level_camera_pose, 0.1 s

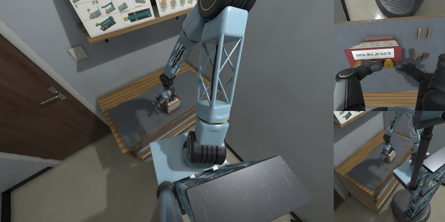R 7 791 556, 0 100 0, -88 0 -48, 30, tips 0 -28 158, 30 124 157, 0 25 160, -30 122 160. Base. Camera 1736, 0 86 50, 100 0 0
R502698389500600500412500452030t500500500i500500500m500500500r500500500 B500500500

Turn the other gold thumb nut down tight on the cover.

R502698389500600500443500418030r500504496
